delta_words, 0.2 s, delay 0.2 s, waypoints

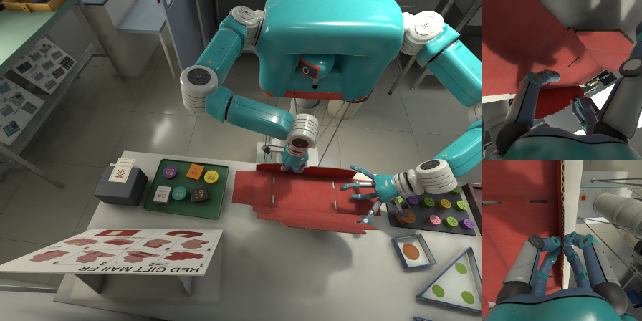R 141 676 391, 1 99 11, 78 -7 62, 0, tips 0 -6 120, 8 0 121, 0 8 121, -8 0 120. L 331 694 292, -69 72 8, -11 1 -99, 126, tips 0 98 105, 14 0 123, 0 -97 107, -56 0 123. Base. Camera 732, -3 85 52, 100 4 0

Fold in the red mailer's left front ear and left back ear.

R left 1 down 4 tipaway 0 close 1t500525479i466502466m500465465r533502468 L left 2 down 3 near 1 tipaway 0t500498503i500500500m500505505r500500500 B501500499
